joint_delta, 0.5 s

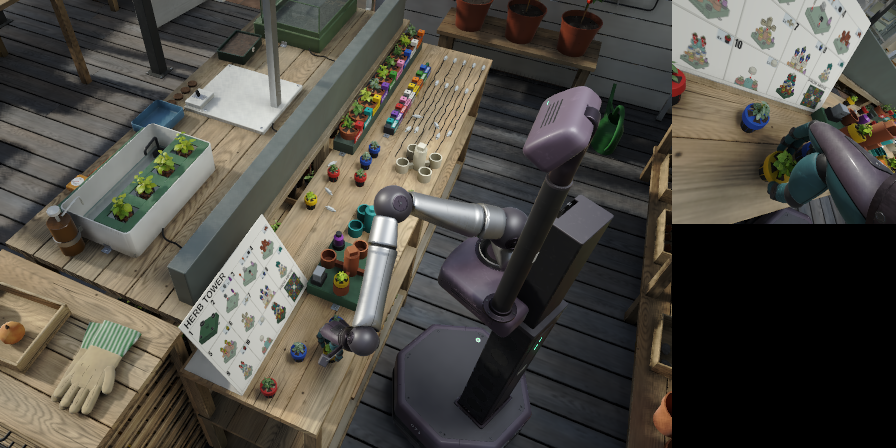R joints -53 72 53 86 87 -83 -41, 210 511 48, 0 -1 -100, 100 -9 0, 42, tips 15 15 124, 24 72 125, 6 72 126, -10 40 66, -21 39 59. Torso joints 703. Base. Camera -344 1018 1461, 48 -44 -75, -65 -76 3

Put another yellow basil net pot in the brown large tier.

R507479512507513490489483t501514498i499494499m500495498r500500495l501500495 B500500500
